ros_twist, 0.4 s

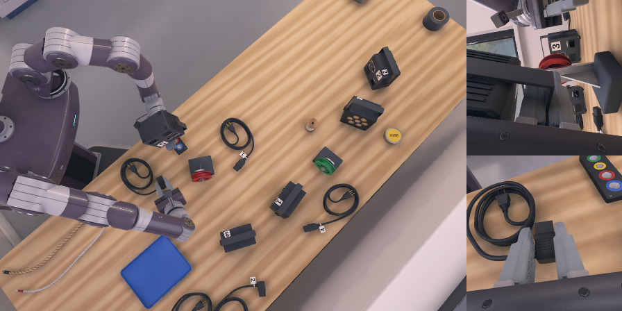R 453 -94 60, -54 69 -49, 79 61 0, 25. L 475 41 116, 50 -86 1, 30 17 -94, 7. Base. Camera 746 -254 1215, -4 25 -97, 99 11 -1

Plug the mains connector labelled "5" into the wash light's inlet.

right_twist: {linear: {x: 0.003, y: 0.005, z: 0.022}, angular: {x: 0.01, y: -0.04, z: -0.02}}
right_gripper: {position: 0.000}
left_twist: {linear: {x: 0.000, y: 0.000, z: 0.000}, angular: {x: 0.00, y: 0.00, z: 0.00}}
left_gripper: {position: 0.000}
cmd_vel: {linear: {x: 0.000, y: 0.000}, angular: {z: 0.000}}
